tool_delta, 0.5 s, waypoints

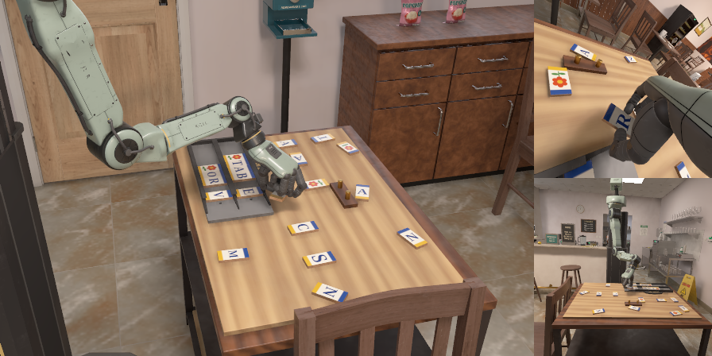R 50 884 1352, 3 100 0, 88 -2 -48, 19, tips 22 30 129, 23 82 130, 8 54 75, -14 52 67. Base. Camera 944, 1 52 85, 100 -1 0

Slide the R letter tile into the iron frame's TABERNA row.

R460463504500497568485t501504498i501493498m500500501r500500500 B500500500
